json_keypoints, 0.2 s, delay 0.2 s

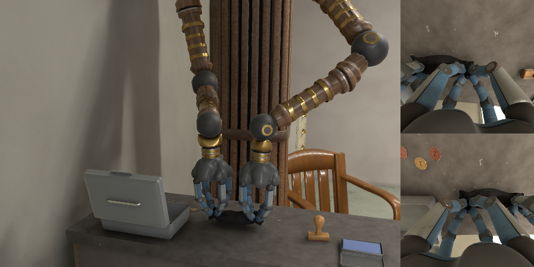R 537 42 51, 0 6 -100, 67 74 5, 6, tips 0 -11 179, 17 1 179, 1 14 178, -14 0 179. L 531 176 50, 0 -6 -100, -74 67 -4, 8, tips 0 15 177, 14 0 179, -1 -12 179, -17 1 177. Camera 1720 426 577, -92 -33 -21, -34 94 -1
{"right": {"points": [537.4, 35.2, 170.9, 528.8, 32.9, 50.6, 546.2, 52.0, 51.7], "thumb": [0.0, -11.4, 179.2], "index": [16.6, 0.8, 178.8], "middle": [0.6, 14.1, 178.2], "ring": [-14.4, 0.5, 178.6]}, "left": {"points": [530.5, 183.9, 169.6, 520.7, 185.7, 49.2, 541.2, 167.2, 50.5], "thumb": [0.0, 14.7, 177.0], "index": [13.9, 0.3, 178.7], "middle": [-1.2, -12.4, 178.6], "ring": [-17.1, 0.9, 177.4]}}

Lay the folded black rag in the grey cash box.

{"right": {"points": [546.6, -4.7, 229.9, 539.5, -0.7, 109.8, 553.4, 13.6, 111.1], "thumb": [0.0, 21.7, 154.2], "index": [-27.6, 0.0, 142.0], "middle": [-0.4, -28.8, 142.1], "ring": [30.1, 0.0, 141.5]}, "left": {"points": [543.4, 152.9, 228.7, 536.5, 148.0, 108.6, 550.9, 134.1, 110.0], "thumb": [0.0, -13.4, 156.4], "index": [-30.7, -0.4, 140.9], "middle": [-0.1, 30.2, 140.9], "ring": [24.2, 0.1, 143.7]}}
